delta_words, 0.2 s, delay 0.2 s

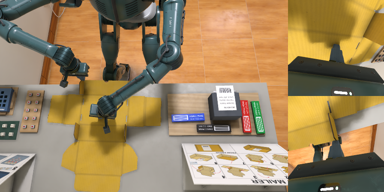R -334 916 403, 2 100 2, -100 1 6, 0. L -249 969 228, -35 94 1, -94 -35 5, 0. Base. Camera 985, -4 95 32, 100 4 0

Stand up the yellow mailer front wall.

R left 4 up 13 near 43 tipnear 1 tipright 6 L left 1 down 13 away 3 tipaway 1 open 1 B500500500
